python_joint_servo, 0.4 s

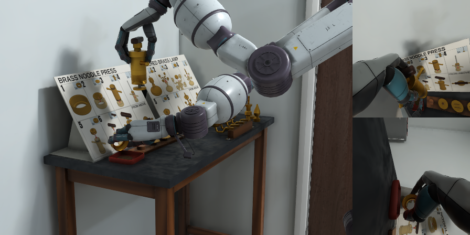R joints 64 -2 -88 53 -35 -55 48, 873 185 58, 79 -45 -42, 60 73 33, 36, tips 22 17 153, 22 90 154, 9 56 79. L joints 63 13 -32 88 17 -96 34, 837 77 320, 0 0 -100, -100 -9 0, 43, tips 22 -22 153, 30 -87 155, 6 -85 155. Torso joints 555. Camera 458 1671 480, 15 -96 -22, -99 -15 0
right.servo_j([1.110, -0.042, -1.528, 0.930, -0.616, -0.953, 0.838])
right.gripper.move(0.036)
right.move_thumb(0.022, 0.017, 0.153)
right.move_index(0.022, 0.090, 0.154)
right.move_middle(0.009, 0.056, 0.079)
left.servo_j([1.096, 0.228, -0.555, 1.528, 0.290, -1.674, 0.600])
left.gripper.move(0.043)
left.move_thumb(0.022, -0.022, 0.153)
left.move_index(0.030, -0.087, 0.155)
left.move_middle(0.006, -0.085, 0.155)
torso.move(0.555)

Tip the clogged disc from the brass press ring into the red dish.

right.servo_j([1.091, -0.021, -1.418, 0.988, -0.531, -0.947, 0.907])
right.gripper.move(0.020)
right.move_thumb(0.023, 0.040, 0.150)
right.move_index(0.025, 0.069, 0.150)
left.servo_j([1.097, 0.228, -0.554, 1.530, 0.291, -1.678, 0.600])
left.gripper.move(0.028)
left.move_thumb(0.024, -0.051, 0.146)
left.move_index(0.029, -0.067, 0.150)
left.move_middle(0.006, -0.073, 0.151)
